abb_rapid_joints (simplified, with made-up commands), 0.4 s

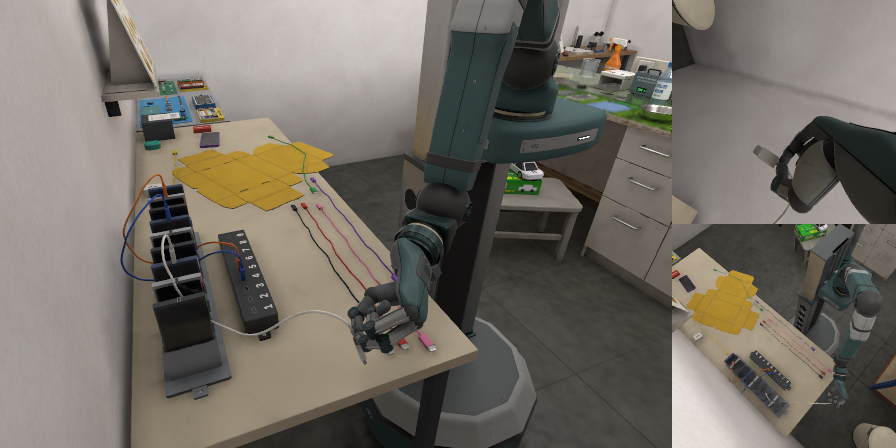R joints 55 50 113 -58 -65, 405 -539 178, -5 -88 -46, 98 -14 17, 0, tips 17 38 107, 19 52 109, 7 45 63. Torso joints 685. Base. Camera 733 -693 556, -79 33 -51, 38 92 0
MoveAbsJ [55.2,50.0,113.2,-57.5,-64.8], v10, fine, tool0;
g_MoveTo 0.0;
Set_thumb [17.5,38.4,106.6];
Set_index [18.9,52.3,108.7];
Set_middle [6.9,44.6,62.7];
Set_torso [685.2];
Set_base [0.0,0.0,0.0];

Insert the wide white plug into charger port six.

MoveAbsJ [53.2,53.1,109.6,-62.8,-80.6], v100, fine, tool0;
Set_thumb [19.4,53.9,97.2];
Set_index [21.9,37.3,97.7];
Set_middle [6.9,45.1,62.2];
